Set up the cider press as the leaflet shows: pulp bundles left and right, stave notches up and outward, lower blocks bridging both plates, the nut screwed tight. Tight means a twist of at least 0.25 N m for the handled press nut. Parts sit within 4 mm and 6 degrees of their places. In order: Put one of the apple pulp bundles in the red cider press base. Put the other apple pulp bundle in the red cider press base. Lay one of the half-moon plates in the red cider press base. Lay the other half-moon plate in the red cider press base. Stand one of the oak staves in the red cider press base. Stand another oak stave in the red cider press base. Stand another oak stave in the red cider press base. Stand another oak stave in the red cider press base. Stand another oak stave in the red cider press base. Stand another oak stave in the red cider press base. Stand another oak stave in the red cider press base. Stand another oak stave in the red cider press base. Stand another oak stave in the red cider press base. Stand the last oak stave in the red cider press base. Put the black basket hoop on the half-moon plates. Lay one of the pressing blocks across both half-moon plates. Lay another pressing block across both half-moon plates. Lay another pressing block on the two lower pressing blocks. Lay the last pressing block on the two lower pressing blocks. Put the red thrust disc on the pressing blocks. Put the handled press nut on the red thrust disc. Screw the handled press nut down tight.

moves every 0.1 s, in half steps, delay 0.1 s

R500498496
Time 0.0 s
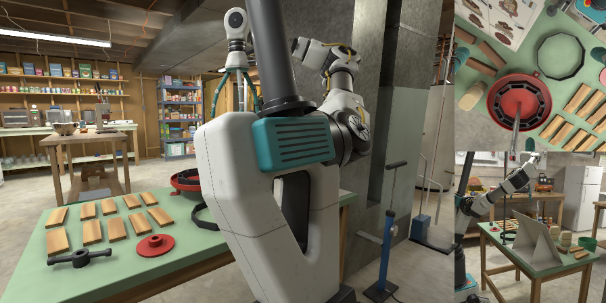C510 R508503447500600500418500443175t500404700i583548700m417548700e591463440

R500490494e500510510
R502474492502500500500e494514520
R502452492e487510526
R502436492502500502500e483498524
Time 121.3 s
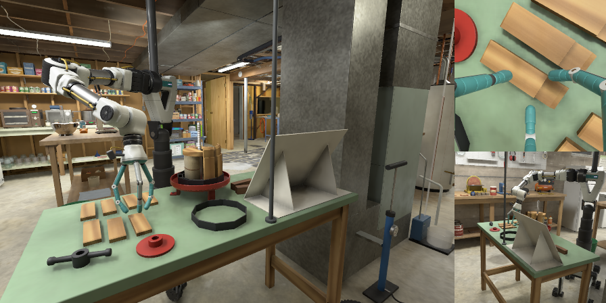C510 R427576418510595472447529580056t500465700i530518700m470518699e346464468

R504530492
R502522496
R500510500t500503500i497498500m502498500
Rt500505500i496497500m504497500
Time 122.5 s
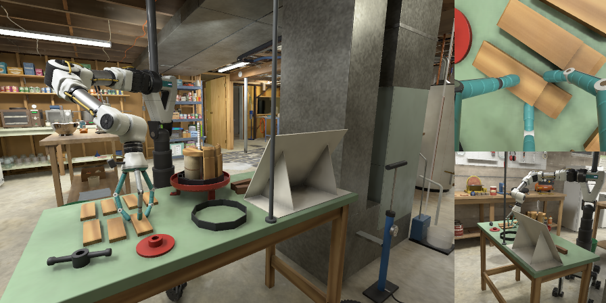C510 R427581417511595472448529580040t500478698i525512699m474512699e348465467

R488400512502498490500i498503500m503502501
R504394492498498492500i498503500
R519402470i497502500
R537426445504500502500m505499499
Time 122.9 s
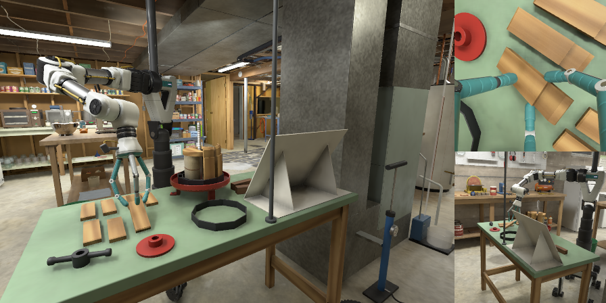C510 R426567418517595474449531580045t500473699i526514700m474515700e339461470

R546452431516500510500i496500499e587506468
R548476427530500519500i495499499m506499498e631512461
R546490431537500525500m506498498e663516464
R537496445535500523500i495499499
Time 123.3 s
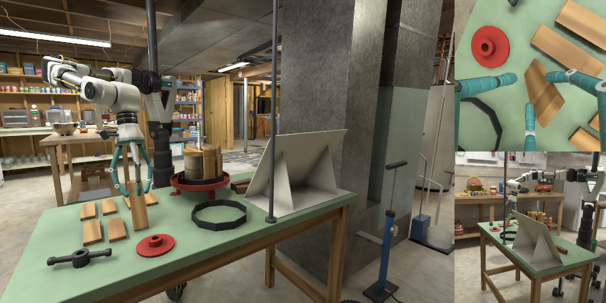C510 R432558408513597480448523582045t500473699i526515700m474515700e349462467

R529500461530500519500i494498499m506498499
R517500478518500512500m506499499
Ri493498499m506499499
Ri492498499m507499499
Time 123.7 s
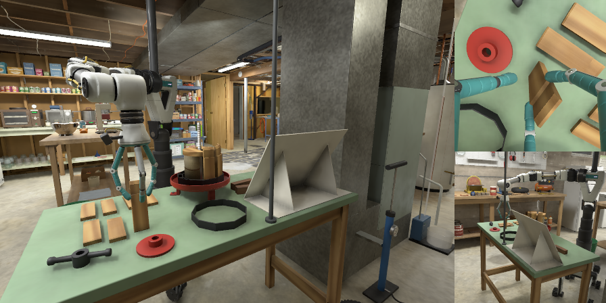C510 R437558401501600500446501584044t500473699i526515700m475514699e373465463

hold
Ri491498498
hold
R502500498
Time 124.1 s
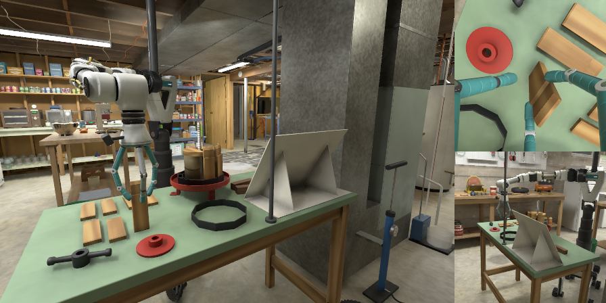C510 R437558401500600500446500584044t500473699i526514700m475514699e375465463

R508504486i490498498m508499499
R517506476498502500500
R521506470
R519504476m509499499
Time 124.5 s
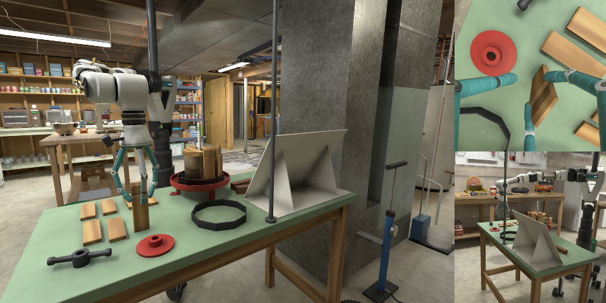C510 R439559398500600500446500584043t500473699i525514699m475514700e379466463

R510502486i489499498
R504500496t500494500i495502499m503503499
R500500500t500488500i501506499m497506499
R500498502i502507499m496507499
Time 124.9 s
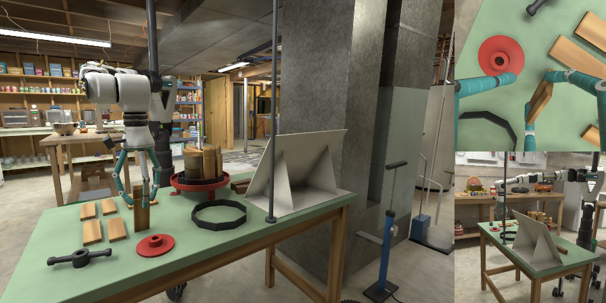C510 R441559395500600500447500585047t500469699i525515699m474515700e385467464

R500496504i504506499m495505499
R496486512t500508500i501499500m499499500
R487476524t500502500i500496500m501496500
R477464535500502500500t500507499i490491499m510491499
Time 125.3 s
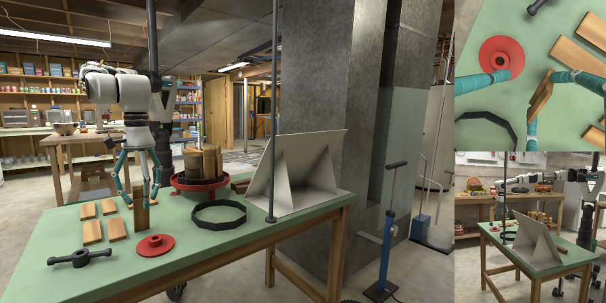C510 R441559395500600499447501585057t500466699i529519698m470519699e385467464

R469458545500504500500t500503500i499498501m501498501
R469456547t500499500i498498501m503498501
R471458545500504500500t500504500i496497500m505497500
R479466536t500513497i484490495m517490495
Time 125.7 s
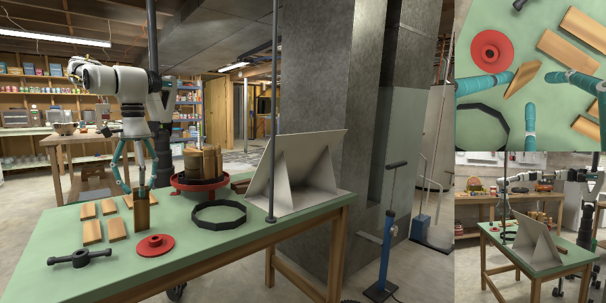C510 R437553401500600499448501585048t500467699i525515699m475515700e374463463

R487478524t500504500i500500501m501500500
Rt500502500i500500501m501500500
Rt500496502i509505503m491505503
Rt500504501i496498501m504497501
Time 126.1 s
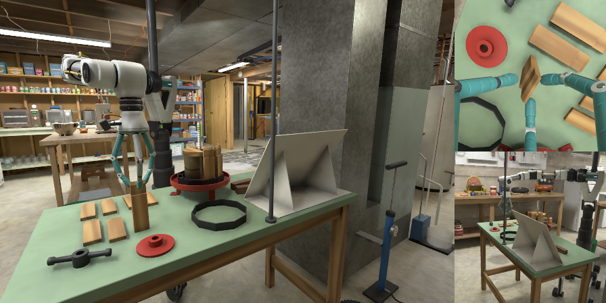C510 R435550405500600499449501586034t500475699i519511699m481511698e367461464

Rt500509501i491495501m508495501
Rt500512500i489494500m510494500
Rt500512500i495497500m504498500
Rt500505500i495497500m504498500
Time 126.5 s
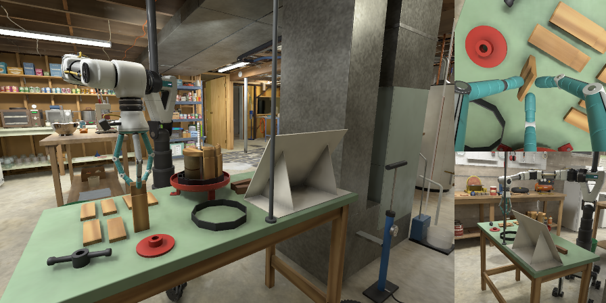C510 R435550405500600499449501586015t500485700i511507700m488507699e367461464

Rt500501500i499499500m501500500
Rt500507497i490493496m510493496
Rt500515494i483489491m517489492
Rt500521491i477486488m522486489
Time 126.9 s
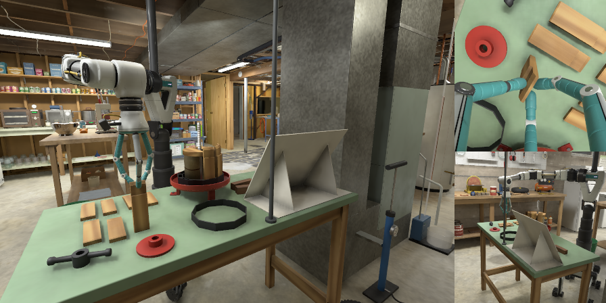C510 R435550405500600499449501586006t500488699i506505699m493505698e367461464

R498496504t500521491i482486490m517487491
R498488504t500521492i482485491m517485492
R498474504t500520492i483483490m516484491
R500460504
